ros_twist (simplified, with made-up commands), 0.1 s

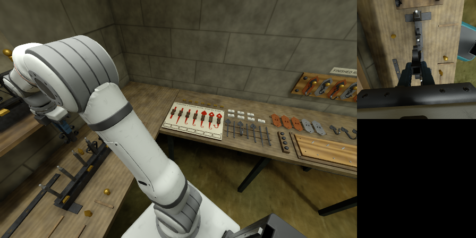R 596 117 327, 5 0 -100, -90 -44 -4, 19. Base. Camera -22 89 774, 48 -53 -70, -74 -67 0

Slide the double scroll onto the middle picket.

twist: {linear: {x: -0.069, y: 0.048, z: -0.037}, angular: {x: -0.02, y: 0.06, z: -0.02}}
gripper: {position: 0.000}
cmd_vel: {linear: {x: 0.000, y: 0.000}, angular: {z: 0.00}}
